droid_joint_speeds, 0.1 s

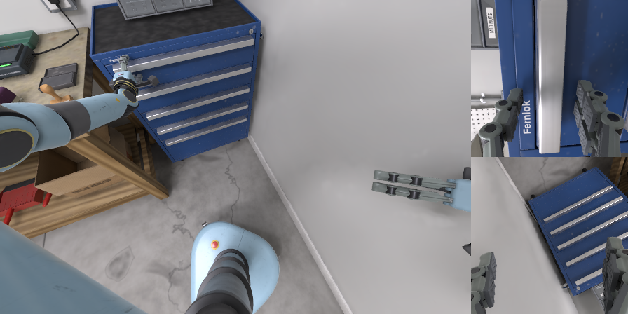R joints -10 29 102 65 -67 -27, 391 -260 114, 33 58 -75, -51 78 37, 104. L joints 12 25 43 -118 -29 -119, 528 627 97, 79 60 -11, -9 -6 -99, 58. Torso joints 626. Camera 131 25 468, 44 18 -88, 38 -92 0

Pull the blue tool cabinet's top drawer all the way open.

[0.01, 0.00, -0.01, 0.00, 0.00, 0.00, 0.00, 0.01, 0.00, -0.01, -0.01, 0.00, 0.01, 0.44, 0.000]
